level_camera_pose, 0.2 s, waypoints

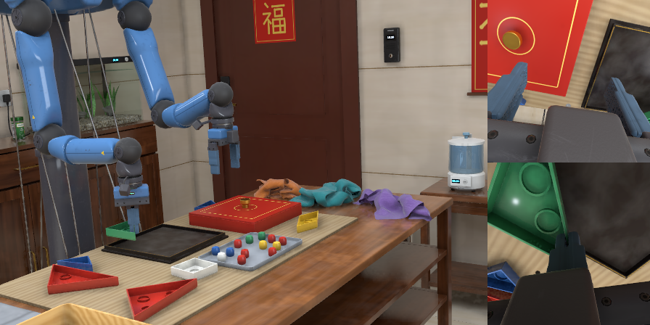R -339 487 1761, -1 100 -1, 98 1 17, 2. L -78 360 1953, 0 100 0, -57 0 -82, 94. Base. Camera 1386, -1 18 98, 100 6 0
R415622690499600499598501517002 L480590738500600500443500418094 B500500500

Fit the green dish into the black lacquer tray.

R415622690500600500599500517000
